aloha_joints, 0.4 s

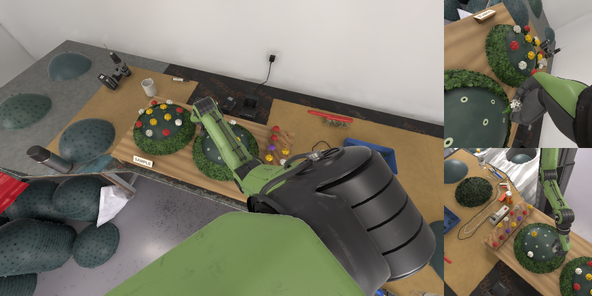R joints 21 7 80 -70 -40, 582 -260 262, -1 -49 -87, 86 44 -25, 24, tips 15 27 125, 24 66 126, 6 66 125, -10 40 64. Torso joints 925. Head -33 60. Camera 107 -36 940, 42 -27 -87, -54 -84 0
[0.363, 0.127, 1.399, -1.219, -0.691, 0.25, 0.015, 0.027, 0.125, 0.024, 0.066, 0.126, 0.006, 0.066, 0.125, -0.010, 0.040, 0.064, 0.925, -0.574, 1.046]

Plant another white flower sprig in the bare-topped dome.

[0.423, 0.071, 1.223, -1.174, -0.799, 0.21, 0.015, 0.029, 0.125, 0.023, 0.065, 0.125, 0.006, 0.065, 0.125, -0.010, 0.040, 0.064, 0.925, -0.572, 1.047]
